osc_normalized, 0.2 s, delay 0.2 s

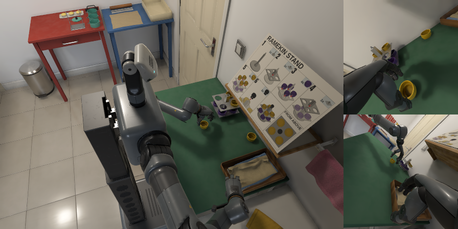R 377 -293 96, 21 18 -96, 39 89 25, 58, tips 17 10 124, 27 84 125, 6 84 124, -16 84 121. L 443 154 60, 1 1 -100, -97 -22 -1, 66, tips 17 -5 124, 27 -88 125, 6 -88 125, -16 -88 121. Base. Camera 5 -607 1148, 18 62 -77, 95 -30 -1

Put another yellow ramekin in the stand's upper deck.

[0.000, 0.000, 0.000, 0.000, 0.000, 0.000, -0.21, 0.000, 0.000, 0.000, 0.000, 0.000, 0.000, 0.000, 0.000, 0.000, 0.000, 0.000, 0.000, -0.001, 0.001, -0.063, 0.000, 0.000, 0.000, -0.38, 0.000, 0.000, 0.000, 0.000, 0.000, 0.000, 0.000, 0.000, 0.000, 0.000, 0.000, 0.000, 0.000, 0.000, 0.000]
